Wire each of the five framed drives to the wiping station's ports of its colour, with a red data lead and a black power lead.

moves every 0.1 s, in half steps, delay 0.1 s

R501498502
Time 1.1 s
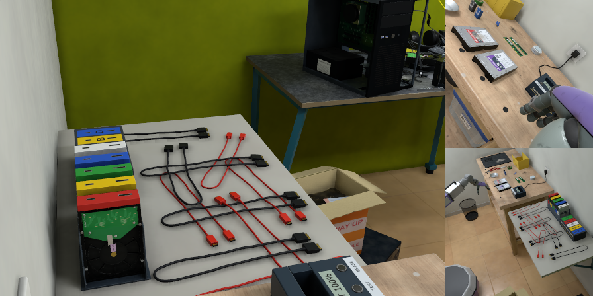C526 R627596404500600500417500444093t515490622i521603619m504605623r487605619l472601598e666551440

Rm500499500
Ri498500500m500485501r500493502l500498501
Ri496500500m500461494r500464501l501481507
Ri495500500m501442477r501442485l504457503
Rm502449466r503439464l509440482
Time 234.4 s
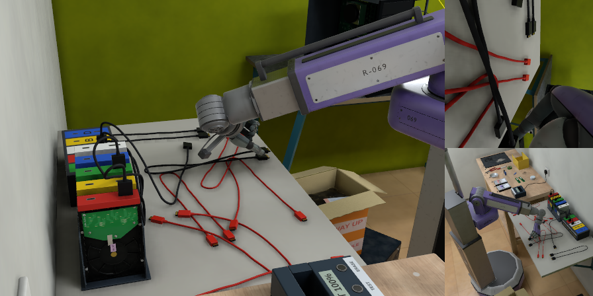C526 R526645538574565516476504597003t515531622i516566623m507532573r492529566l483531559e521598501

hold
R500500500
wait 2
R487474501t502513496i501489498m500501501
R470448501498496501500t503517494i502485497m500500499r500500498l501500500
R446428503490490507500m500500498r500500497l501500499
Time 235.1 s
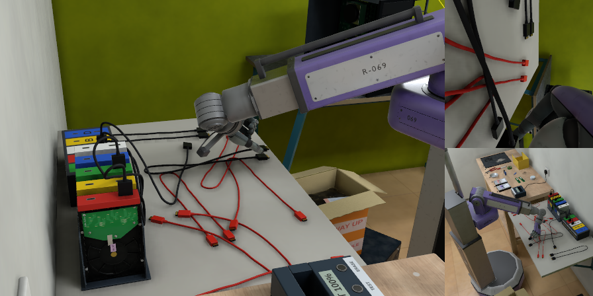C526 R525642539574565516476504597003t515531622i516565623m507533573r492529566l483531559e521598501

R428424503483480510500t503521492i502482495
R415426502474474515500t503524490i502479494m500500498
R408432501470468516500t503527489i503476493
R402438499466464521500t504528487i505472491l501500500
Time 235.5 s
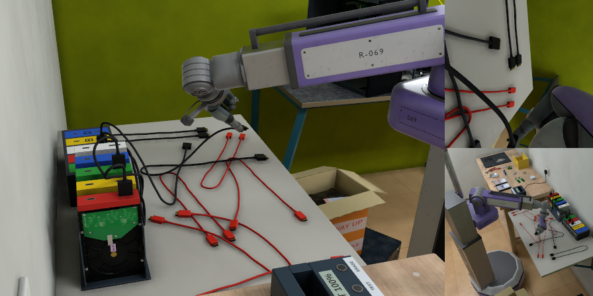C526 R510628539567573516462514591002t515532622i515565623m507533571r492529565l483531557e515582503

R400444498464460521500t505531485i506468489
R397450498462458522500t505531484i506466487
R394454499458456524500m500500499
R393460497457456527500
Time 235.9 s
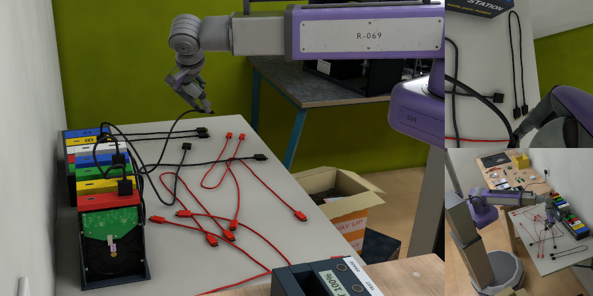C526 R489618539552584513437528572001t515533622i516566623m507533571r492529565l483531557e509566509

R391464498455456528500
R393472497455454528500
R395478497455454528500
R395486497454454528500
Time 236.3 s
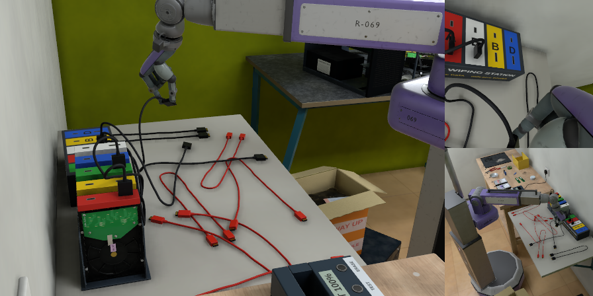C526 R468612538535594499414532540001t515533622i516566623m507533570r492529565l483531557e501556522

R396492496454454528500
R403502495454454528500
R404512494454452528500
R411528493453454527500
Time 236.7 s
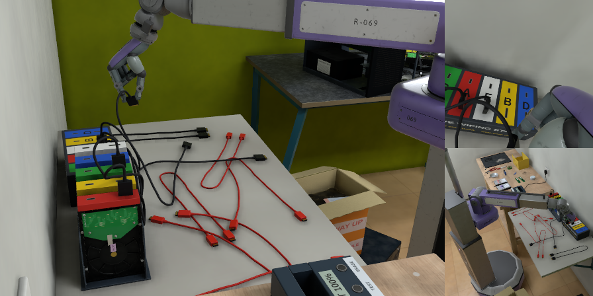C526 R447611537521596479402522502001t515533622i516566623m507533570r492529565l483531557e489556539

R416540491455456526500
R435554489463466520500
R455562488474476515500
R478562491486488509500
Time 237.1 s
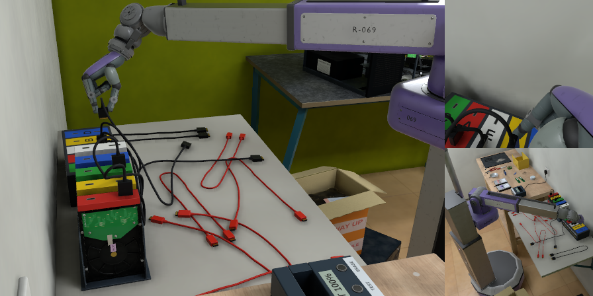C526 R432619535516590459404504472001t515533622i516566623m507533570r492529565l483531557e474569555

R493552494
R500530496
Rt504528487i504470490r500500498
Rt503520492i502479494l500500499
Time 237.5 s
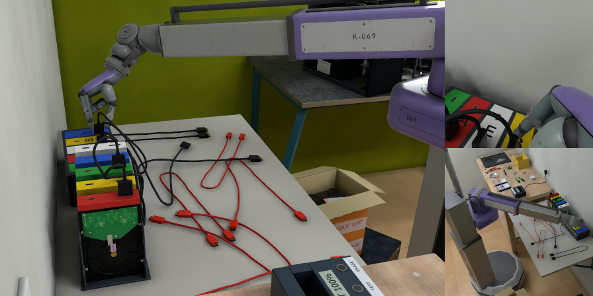C526 R430627533515589456405500468001t515533622i516566623m507533570r492529565l483531557e470581557

Rt503515495i501485497
hold
Rl501500501
hold
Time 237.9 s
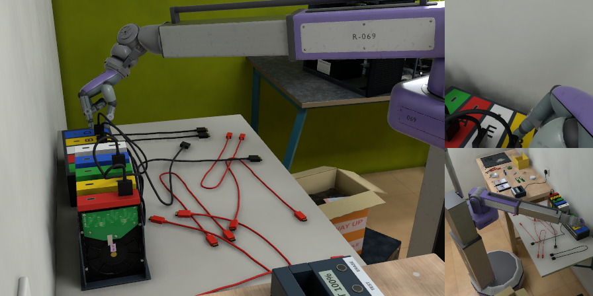C526 R430627533515589456405500468002t516532622i515565623m507533570r492529563l483531556e470581557

R504496498
hold
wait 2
Rt502517493r499500499 B501500500
B506498500
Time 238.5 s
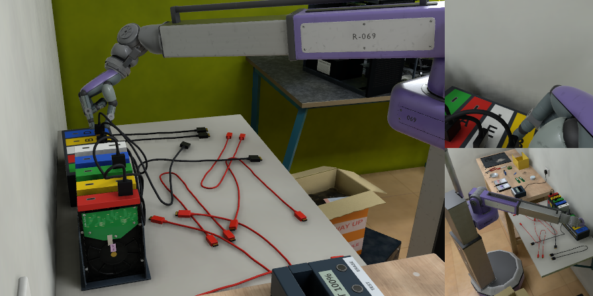C526 R430627533515589456405500468003t516531623i515565623m507533570r493529563l483531556e471580557

B514495500
B517494500
B511496500
hold
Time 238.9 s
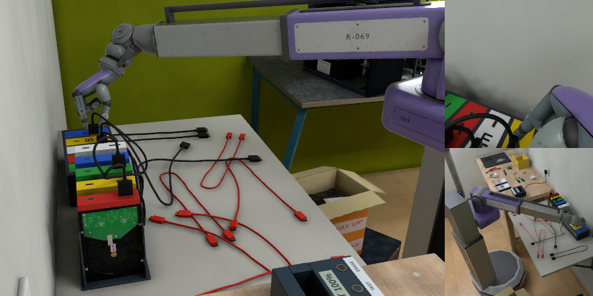C526 R425627532515589456405500468002t516531622i515565623m507533570r492529563l483531556e466580556

hold
hold
hold
Rt501517494
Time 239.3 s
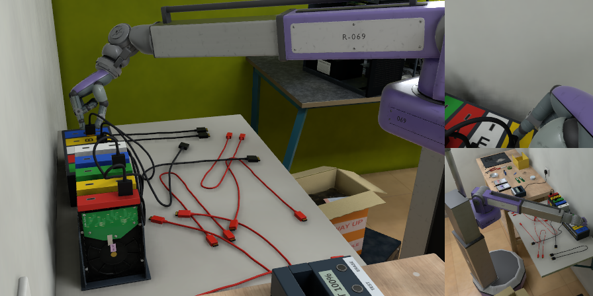C526 R424627532515589456405500468002t516531622i515565623m507533570r492529563l483531556e465580555

hold
hold
hold
R512494503495498498500
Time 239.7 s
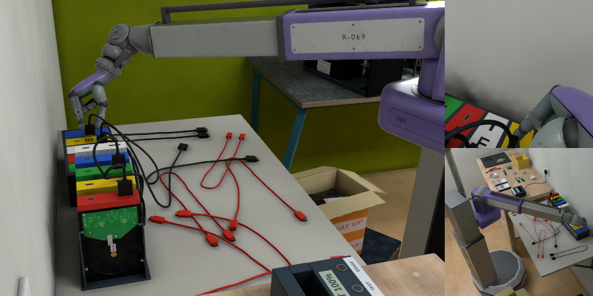C526 R424627532515589456405500468002t515532622i515565623m507533570r492529563l483531556e465581555

R526492508489494496500
R529496511489494496500
R525500506492496497500
R515502504495498498500
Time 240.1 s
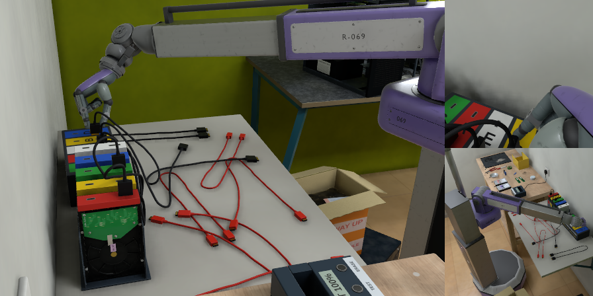C526 R427626533517587453406500466002t515532622i515565623m507533570r492529563l483531556e467581558

R507500501
hold
hold
R501504497497504499500
